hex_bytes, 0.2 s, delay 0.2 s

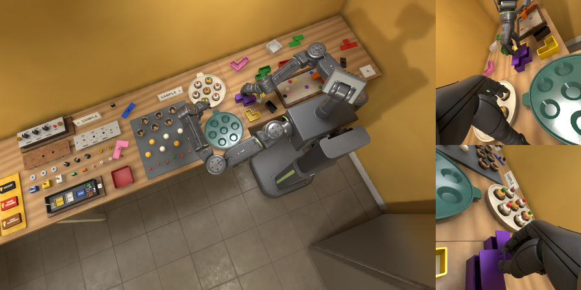R 104 1282 678, -3 100 5, -93 -4 37, 7, tips 12 29 105, 18 49 105, 4 49 106, -7 27 56, -16 28 53. L -135 1203 535, 0 100 0, -62 0 -78, 81, tips 13 10 103, 18 -89 104, 3 -90 105, -11 -90 102, -24 -88 86. Base. Camera 2175, -5 96 28, 100 5 0

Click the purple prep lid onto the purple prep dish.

8067FC84B8077FC854FFF800800800800800800800800800800800800800800800800800800800800800000800800800800800800800800800800800800800800800800800800
